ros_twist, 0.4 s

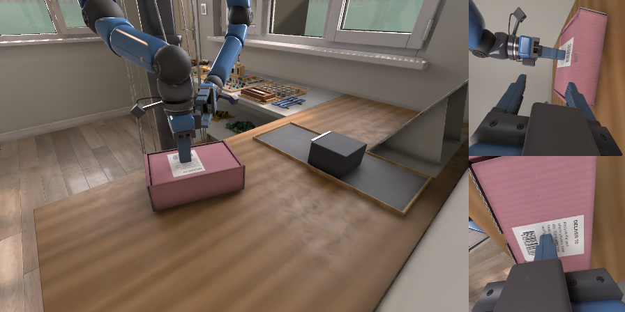R 483 -14 846, 1 0 -100, 100 4 1, 0. L 343 67 904, 92 -39 -11, -9 6 -99, 70. Base. Camera 995 -58 1158, -80 28 -53, 33 95 0

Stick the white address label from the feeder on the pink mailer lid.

right_twist: {linear: {x: -0.006, y: 0.000, z: 0.029}, angular: {x: 0.00, y: 0.00, z: 0.00}}
right_gripper: {position: 0.000}
left_twist: {linear: {x: 0.000, y: 0.000, z: 0.000}, angular: {x: 0.00, y: 0.00, z: 0.00}}
left_gripper: {position: 0.070}
cmd_vel: {linear: {x: 0.000, y: 0.000}, angular: {z: 0.000}}
